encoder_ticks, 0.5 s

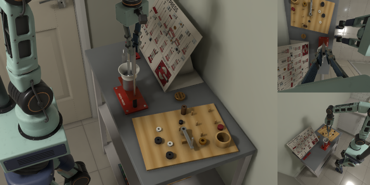R joints -20 2 -6 107 0 72 84, 405 93 316, 0 0 -100, -94 -34 0, 14. Torso joints 400. Base. Camera 82 -848 1089, 24 66 -71, 94 -35 -1
1824,2065,1983,3264,2047,2864,3005,14,400,0,0,2048

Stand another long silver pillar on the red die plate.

1828,2122,1986,3376,2053,2696,3001,7,400,0,0,2048
